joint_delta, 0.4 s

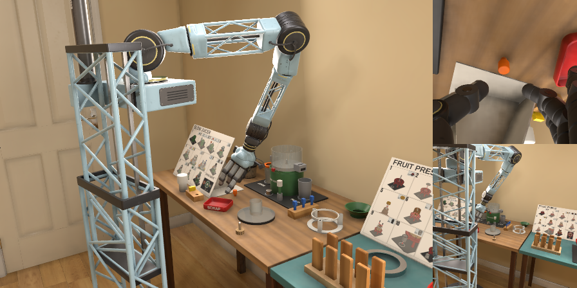R joints 37 82 33 112 -67 16 -148, 521 65 77, -12 39 -91, -98 -19 5, 46, tips 0 -35 176, 30 94 178, 0 35 178, -30 64 183. Torso joints 844. Camera -668 -1169 707, 64 73 -25, 74 -67 -5

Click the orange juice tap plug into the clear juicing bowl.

R499505498496499499500501t500500500i500503499m500500500r500489498
